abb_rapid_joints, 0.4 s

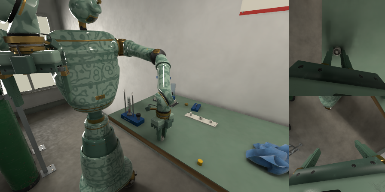R joints 127 46 -116 93 -102 106 -142, 486 -279 326, 0 0 -100, 50 87 -1, 110. L joints 88 13 -122 60 -95 69 -154, 544 126 19, -2 -1 -100, 0 100 -1, 25. Torso joints 400. Base. Camera 905 -290 467, -70 60 -39, 65 76 -1
T_ROB_R: MoveAbsJ [126.8,46.0,-116.1,93.1,-102.0,106.4,-142.3], vmax, fine, tool0;
T_ROB_R: g_MoveTo 110.0;
T_ROB_L: MoveAbsJ [88.5,12.6,-122.2,60.2,-94.8,69.1,-154.2], vmax, fine, tool0;
T_ROB_L: g_MoveTo 25.0;
Set_torso [400.0];
Set_base [0.0,0.0,0.0];

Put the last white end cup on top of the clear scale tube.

T_ROB_R: MoveAbsJ [125.5,45.0,-113.2,93.7,-100.3,104.5,-139.6], vmax, fine, tool0;
T_ROB_R: g_MoveTo 108.5;
T_ROB_L: MoveAbsJ [90.8,18.3,-118.4,64.5,-90.8,70.1,-155.1], vmax, fine, tool0;
T_ROB_L: g_MoveTo 19.1;
Set_base [0.0,0.2,0.0];
